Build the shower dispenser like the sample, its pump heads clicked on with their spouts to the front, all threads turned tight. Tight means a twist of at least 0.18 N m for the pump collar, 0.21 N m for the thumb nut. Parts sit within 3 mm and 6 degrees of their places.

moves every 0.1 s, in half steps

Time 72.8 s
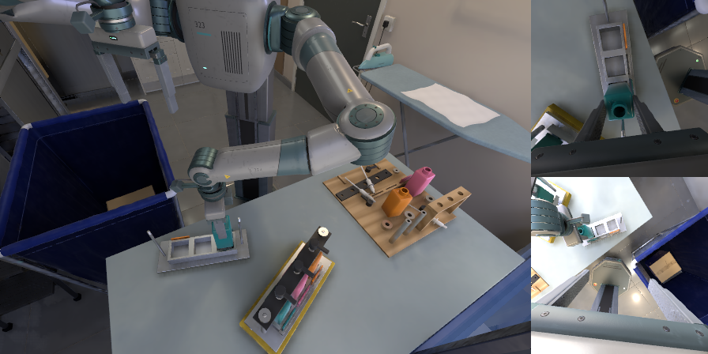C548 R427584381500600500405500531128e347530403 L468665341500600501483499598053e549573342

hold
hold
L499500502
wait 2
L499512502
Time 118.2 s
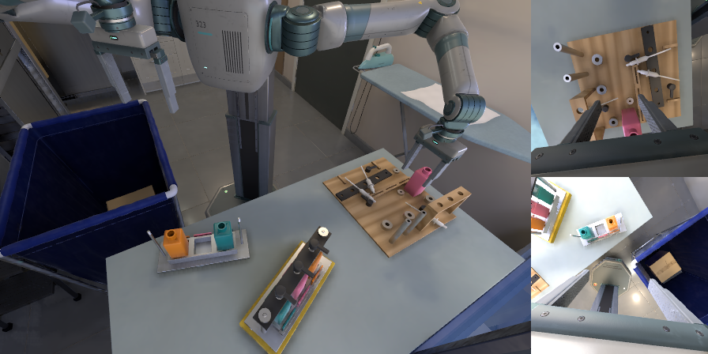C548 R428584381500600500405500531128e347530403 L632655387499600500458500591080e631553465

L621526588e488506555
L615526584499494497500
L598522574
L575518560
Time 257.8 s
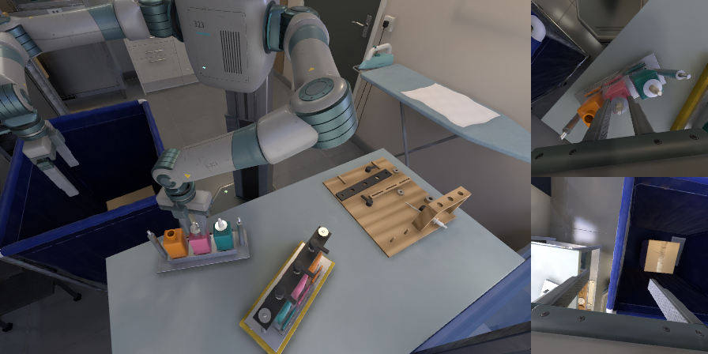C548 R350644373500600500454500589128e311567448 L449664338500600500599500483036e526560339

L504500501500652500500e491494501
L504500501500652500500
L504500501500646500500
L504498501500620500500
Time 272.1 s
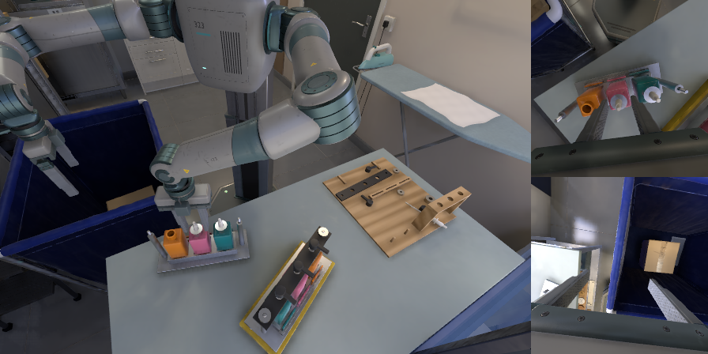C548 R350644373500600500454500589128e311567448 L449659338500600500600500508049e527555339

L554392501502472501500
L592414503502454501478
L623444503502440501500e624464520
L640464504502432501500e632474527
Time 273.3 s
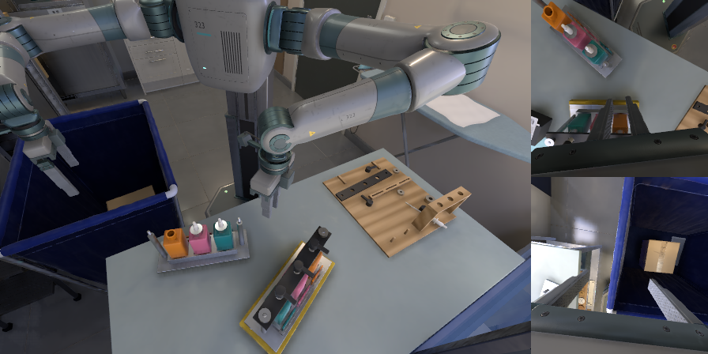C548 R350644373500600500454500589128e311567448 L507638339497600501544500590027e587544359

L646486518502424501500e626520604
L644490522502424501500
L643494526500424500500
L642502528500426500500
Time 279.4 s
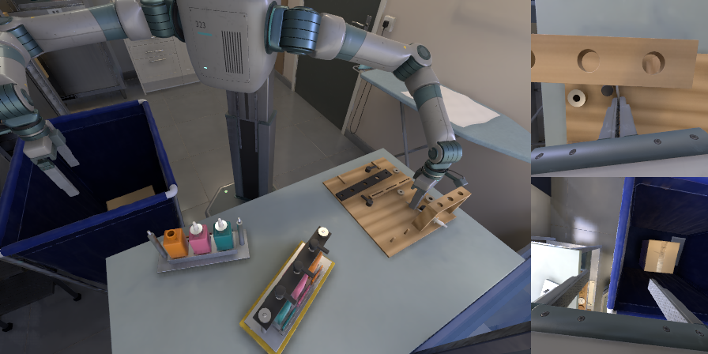C548 R350644372500600500454500589128e311567447 L648695383506600492421500439004e628587462

L489458515
L473468537
L455482559e488492563
L442490576e482494580
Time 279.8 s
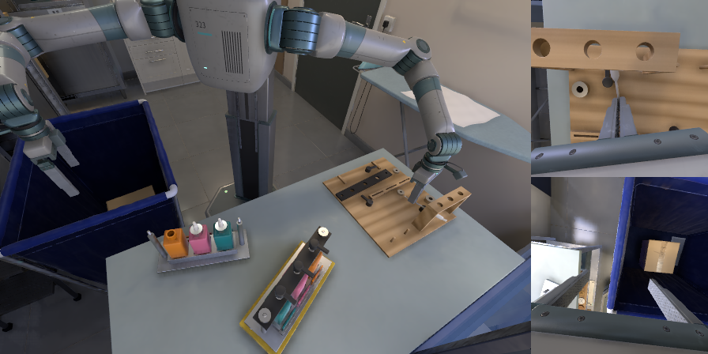C548 R350644372500600500454500589128e311567447 L644689387506600493421500439004e628585468

L435490582e478494585
L445460572e481480578
L456426557e485460573
L472390535e491446554
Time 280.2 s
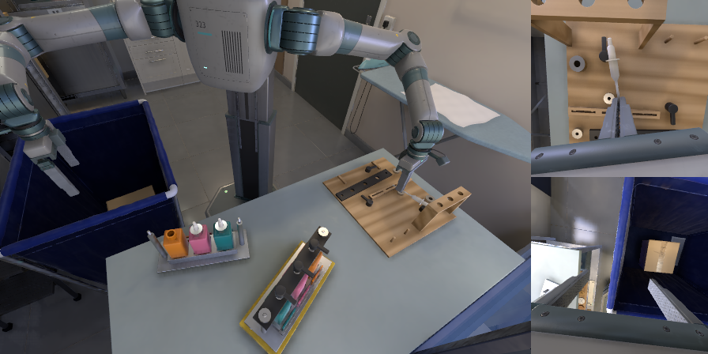C548 R350644373500600500454500589128e311567447 L636686398506599492421500439004e625582481

L480370517e496440537
L461374496502508501500e503444516
L433396478502516501500e509458490
L401432461502524501500e517474468
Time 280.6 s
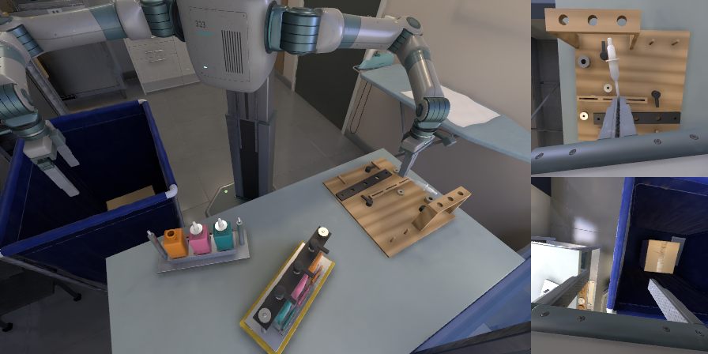C548 R350644373500600500454500589128e311567447 L630665399506600492419500441004e625573486

L377466451501528503500e522490440
L364488447503532503500e527500418
L358500445503534503500e528506402
L356502444501534503500e528504389
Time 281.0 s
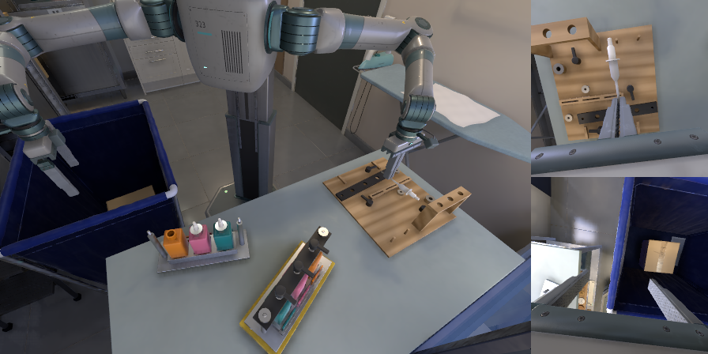C548 R350644372500600500454500589128e311567447 L610661391504600493411501455004e629572475

L356502444501534503500e525502371
L358502445501532503500e523498360
L361500448501532503500e515490345
L382500455502528501500e511478352
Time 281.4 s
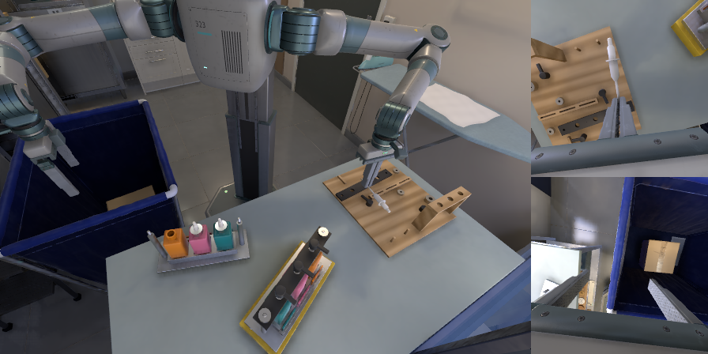C548 R350644373500600500454500589128e311567447 L590662383503600493405501470004e632572454

L406500465502522501500e503472368
L439500480501514503500e498478411
Le499484453
hold
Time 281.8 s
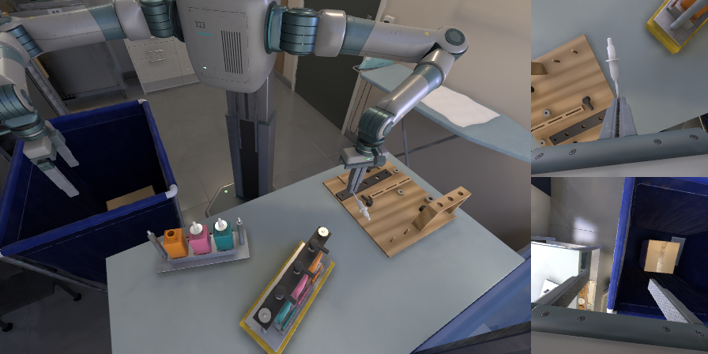C548 R350644372500600500454500589128e311567447 L576662377502600494402501481004e633568437

hold
hold
hold
hold
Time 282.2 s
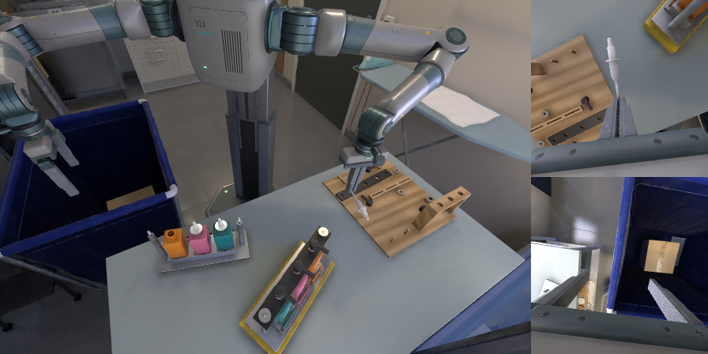C548 R350644373500600500454500589128e311567447 L575662377501600494402500482004e633568437

hold
L500522500e499488477
L502550501e495478452
L503580499e490468421
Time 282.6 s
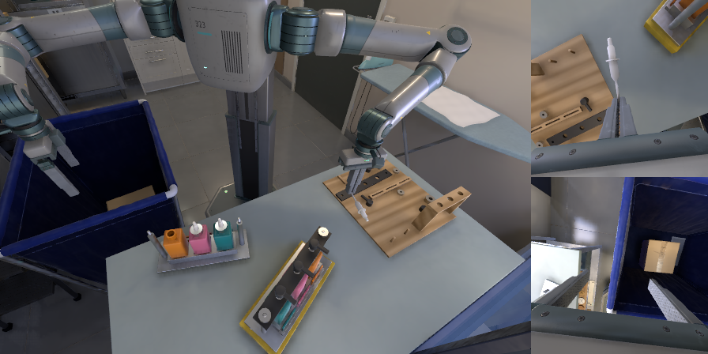C548 R350644373500600500454500589128e311567447 L575665377501600494402500482004e633567434

L500600500e486470401
L499612502e479486392
L499614504500500500500e475504395
L499606504
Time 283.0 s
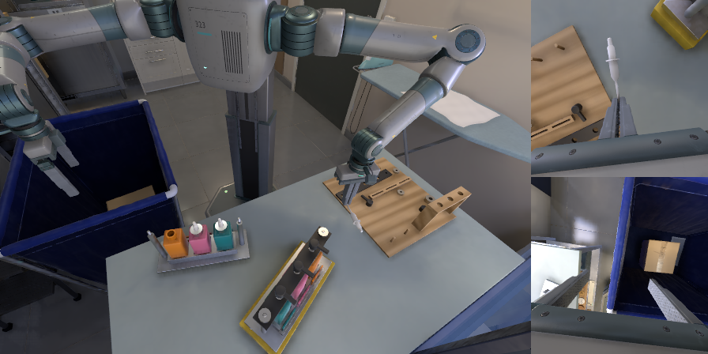C548 R350644372500600500454500589128e311567447 L575682376501600495402500482004e630563419

L499594504
L499572504
L499550504
L499526502
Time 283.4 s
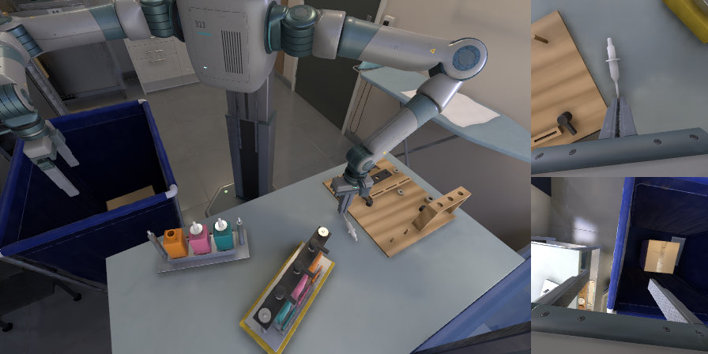C548 R350644372500600500454500589128e311567447 L575695377501600495402500482004e626567408

L499512502500500500513
hold
hold
hold
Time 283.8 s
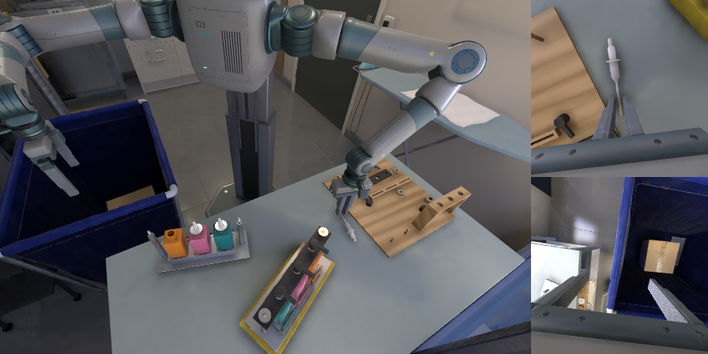C548 R350644373500600500454500589128e311567447 L575697377501600495402500482017e626567407

hold
hold
L500478500
L502462494504500501500
L506450477516500503500
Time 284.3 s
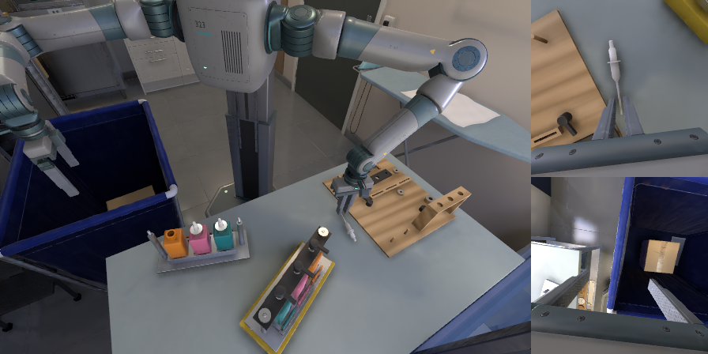C548 R350644372500600500454500589128e311567447 L576694376501600496402500482017e626566409

L508448456530500506520
L511456434544500508500
L512464418553500511500
L510476411559500513500
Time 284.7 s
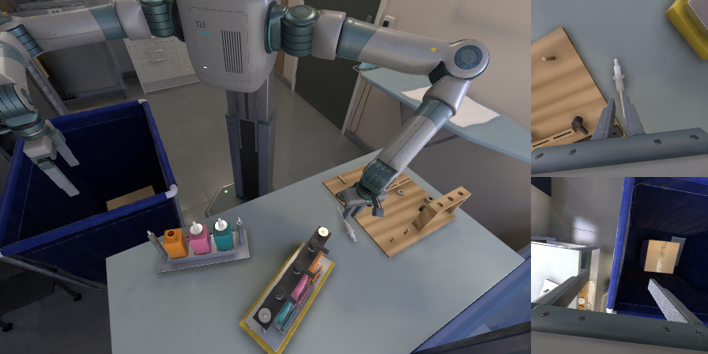C548 R350644373500600500454500589128e311567447 L578688367499599515402501482019e624566404

L508482410559500513500
L505488422551500512500
L502490437541500509500
L500494460527500507500
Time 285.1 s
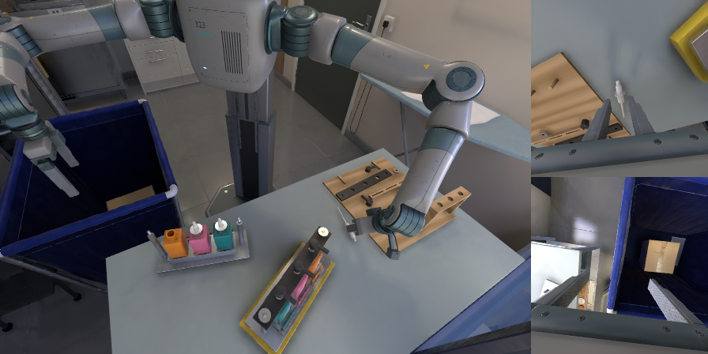C548 R350644372500600500454500589128e311567447 L580686354492590543402500482037e614572385

hold
hold
hold
hold
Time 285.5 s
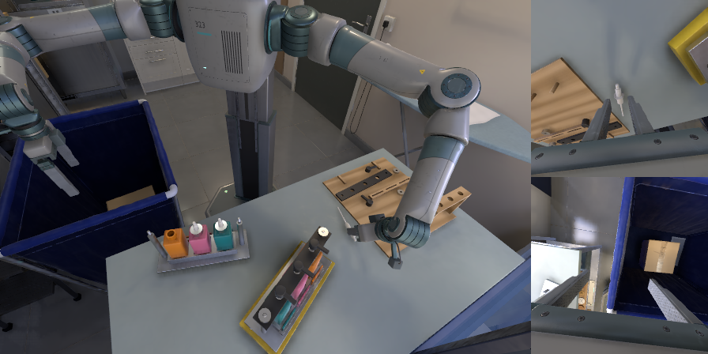C548 R350644373500600500454500589128e311567448 L580686351491587549402500482037e610573380

hold
L501520503
L501540503
L501554504
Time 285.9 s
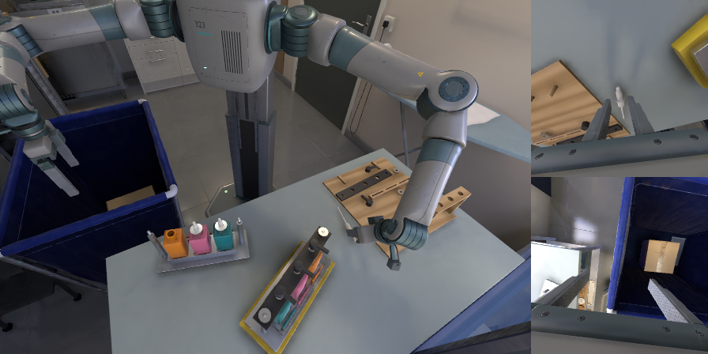C548 R350644373500600500454500589128e311567448 L580690351491587549402500482037e609575380

L499552502
L499538502
hold
hold
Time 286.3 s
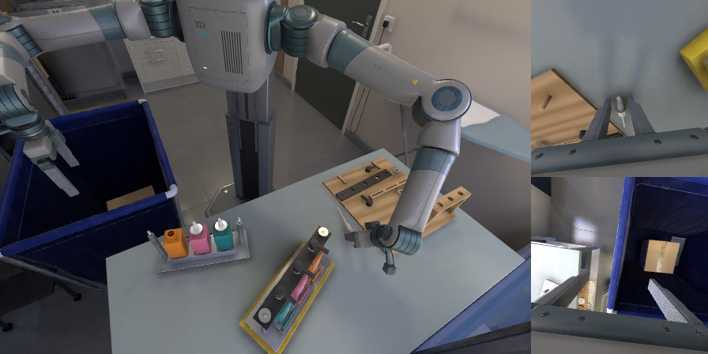C548 R350644372500600500454500589128e311567448 L580696351491587549402500482037e606579377

L499500502498500499473
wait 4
L499498502500500500496
L499498502500500500504
hold
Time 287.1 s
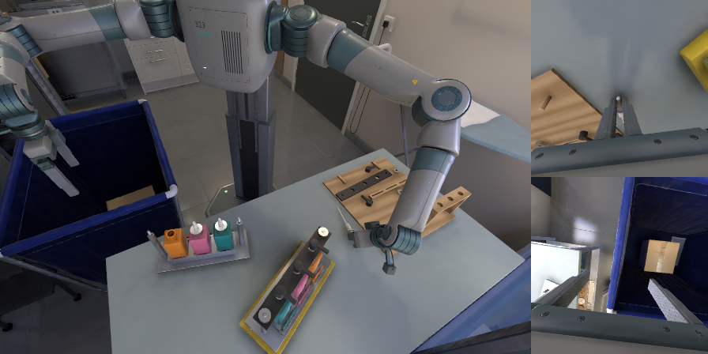C548 R350644373500600500454500589128e311567448 L580696351491587548402500482013e606579377

hold
L499470504
L497440501
L494400500498502499500
L489374496496502499500
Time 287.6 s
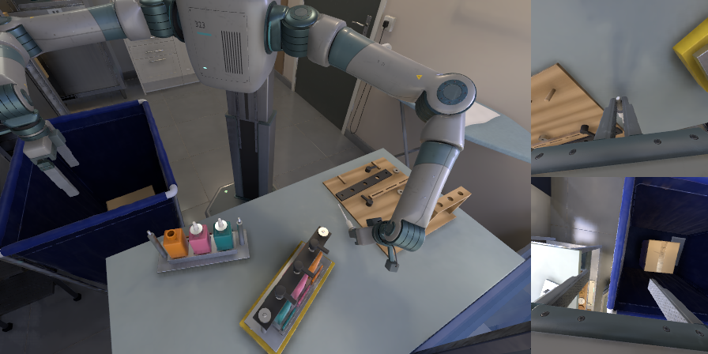C548 R350644372500600500454500589128e311567448 L580689351491587548402500482013e609575380

L479356493494504498500
L472352489492506499500
L459354482490510499500
L447358476485512499500
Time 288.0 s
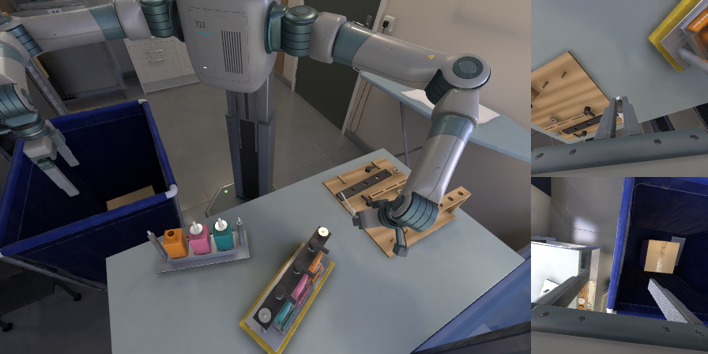C548 R350644373500600500454500589128e311567448 L576667349493590544401500485013e615567387

L432366469482514498500
L421372466477516499500
L411378462475518498500e487468475
L404384460473520499500e477468467
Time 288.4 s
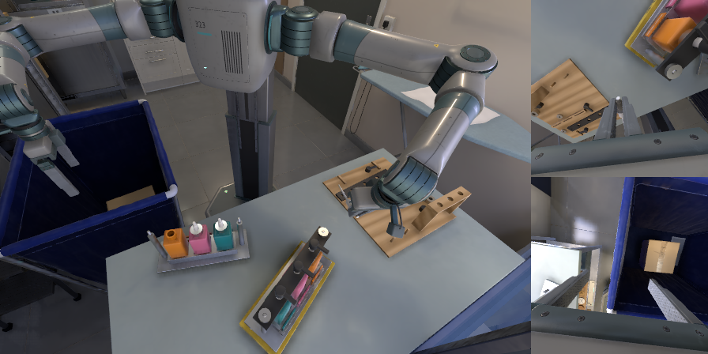C548 R350644372500600500454500589128e311567448 L566649344497594535400500492013e616562387

L396394457470522501500e468466456
L388406457466524501500
L376420455463526503500
L367432456461528504500
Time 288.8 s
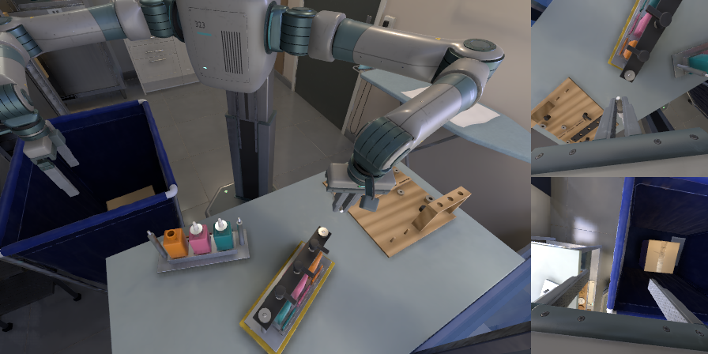C548 R350644372500600500454500589128e311567448 L547631336501599517400500507013e611557381

L358444458460530506500
L353452460458530507500
L347464465456530511500e435480435
L343472472456532513500e433482436
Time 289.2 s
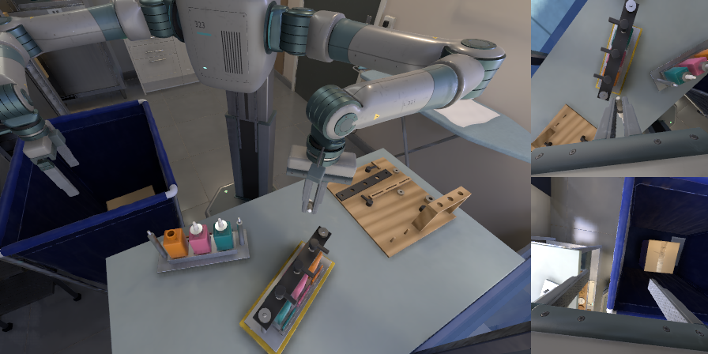C548 R350644372500600500454500589128e311567448 L524623329499600494403500523013e602554370

L341478479457532515500
L339480485458532518500
L339482491460532520500
L337482495460532520500
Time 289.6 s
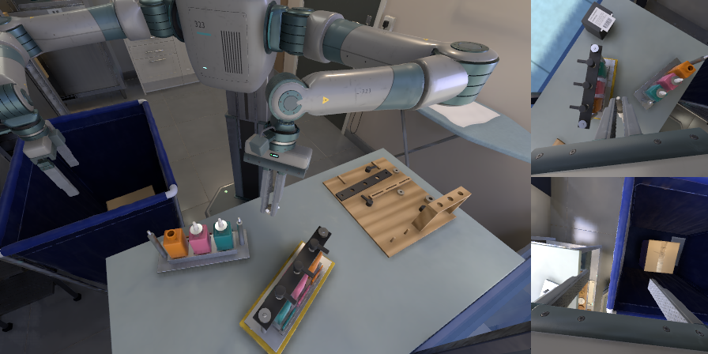C548 R350644373500600500454500589128e311567448 L502621326490596475407500537013e591553361

L336482499459532522500e418510443
L336480505461532523500e415516445
L336480511462532525500e409520449
L337480516462532525500e409530451
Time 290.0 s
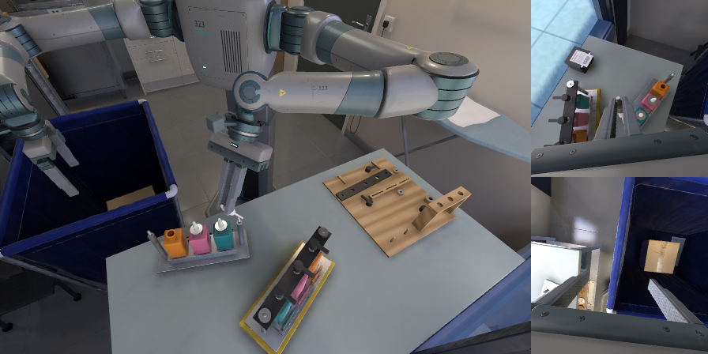C548 R350644373500600500454500589128e311567448 L473617326471585456416500555013e577554352

L339488523463532528500e409544456
Re501502498 L339498527465532529500e408558459
L346516534467530529500e410578466
L355532537472528529500e411594475
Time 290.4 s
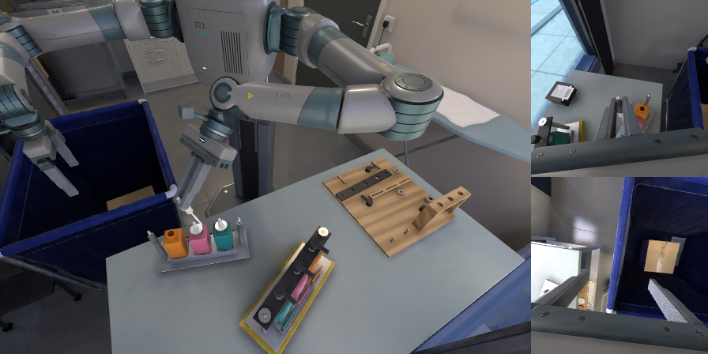C548 R350644373500600500454500589128e311567448 L447617329452571448427500568013e562562345

L382540533475524524500e429594485
L409538527481518519500e446582493
L446528518487512513500
hold
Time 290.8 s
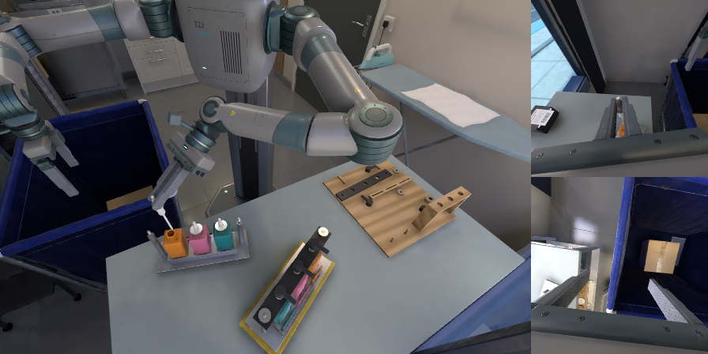C548 R350644373500600500454500589128e311567448 L431623334439558447435501576013e552575343

hold
hold
hold
hold
hold
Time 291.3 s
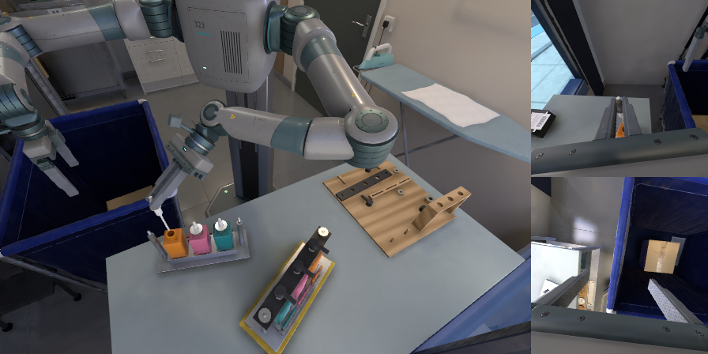C548 R350644373500600500454500589128e311567448 L429624334437557447436500577013e552577343

hold
L506498500
hold
hold
hold
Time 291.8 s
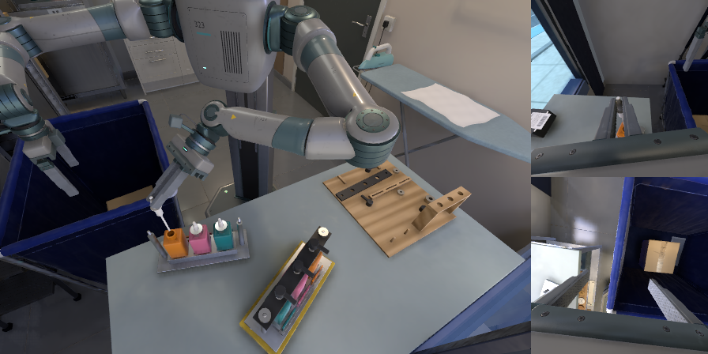C548 R350644373500600500454500589128e311567448 L430624334437557447436501577013e552576343

L502498501
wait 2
L499524502
L499552502
L499584502e494558511
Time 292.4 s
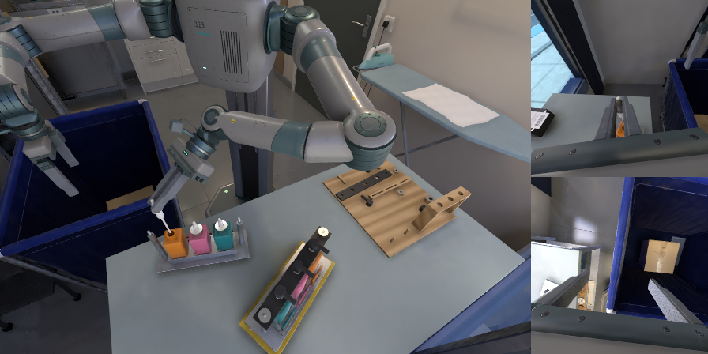C548 R350644373500600500454500589128e311567448 L429627334437557447436501577013e552579343

L502602501500500500500
L501606503
L503600503
L503582503
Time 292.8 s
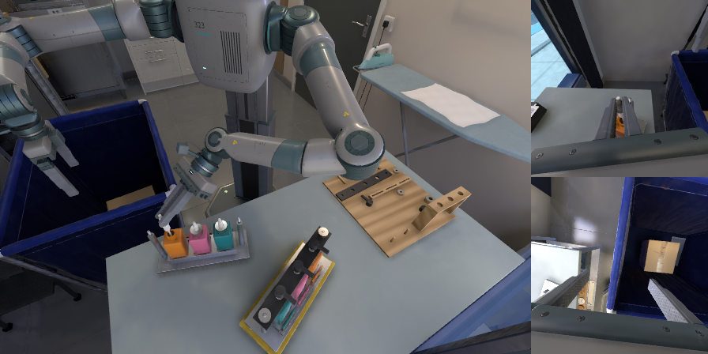C548 R350644373500600500454500589128e311567448 L429645334437557447436501577013e552590346

L503566503e498542514
L503554503
L502544501
L501532503
